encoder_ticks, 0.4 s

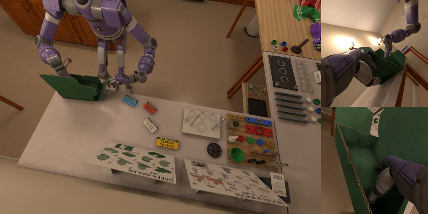R joints 62 33 -45 111 43 -70 9, 500 -52 835, 4 2 -100, 73 69 4, 96, tips 15 -12 123, 21 106 124, 4 105 126, -13 106 121. L joints 21 43 1 97 136 -59 -103, 450 207 886, 47 -68 -56, -13 57 -81, 29, tips 14 -25 124, 21 -69 125, 4 -69 126, -13 -70 122. Torso joints 406. Base. Camera 987 593 1826, -42 -2 -91, -16 99 5
2757,2424,1533,3305,2533,1257,2145,96,15,-12,123,21,106,124,4,105,126,-13,106,121,2292,2540,2059,3150,3598,1373,878,29,14,-25,124,21,-69,125,4,-69,126,-13,-70,122,406,0,0,2048

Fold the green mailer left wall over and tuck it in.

2753,2420,1524,3284,2542,1260,2132,89,13,-5,124,21,106,124,6,99,128,-13,106,121,2553,2565,1871,3152,3444,1326,960,30,15,-25,124,21,-69,125,4,-70,126,-13,-71,122,405,0,0,2048
